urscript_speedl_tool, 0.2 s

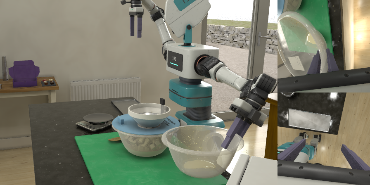R -17 155 2103, 0 100 0, -32 0 95, 128. L 323 472 1115, -49 85 -18, 81 52 28, 19. Base. Camera 590, 0 24 97, 100 -1 0

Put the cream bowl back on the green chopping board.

speedl(in_tool([0.000, 0.000, 0.000, 0.00, 0.00, 0.00]), a=5) # right
rq_move(0) # right
speedl(in_tool([0.002, 0.048, 0.065, -0.03, 0.02, 0.00]), a=5) # left
rq_move(255) # left
set_base([0.000, 0.000, 0.00])
